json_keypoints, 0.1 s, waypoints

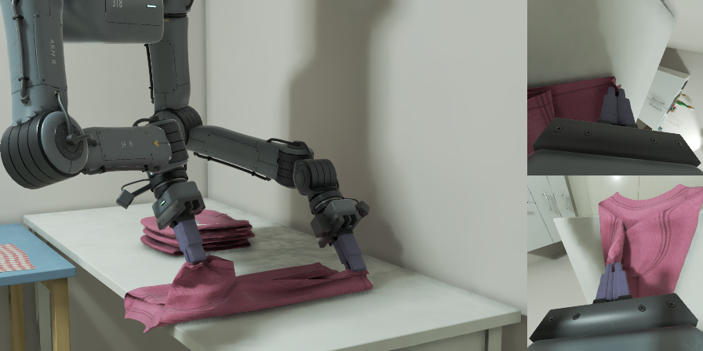R 229 -78 88, 46 -28 -84, -68 50 -53, 3. L 473 109 41, 50 -47 -72, 53 -49 69, 4. Base. Camera 771 -1363 437, -31 94 -15, 95 31 0
{"right": {"points": [174.3, -44.0, 189.2, 236.9, -83.4, 94.1, 221.2, -71.8, 81.7]}, "left": {"points": [412.5, 166.3, 127.8, 479.2, 103.5, 49.3, 466.3, 115.5, 32.6]}, "base": [0.0, 0.0, 0.000]}

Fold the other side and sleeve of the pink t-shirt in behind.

{"right": {"points": [154.7, -25.6, 160.8, 221.3, -68.4, 69.8, 205.0, -57.0, 55.7]}, "left": {"points": [401.5, 176.4, 110.7, 474.0, 108.2, 42.6, 462.1, 119.2, 23.5]}, "base": [0.0, -0.1, 0.000]}
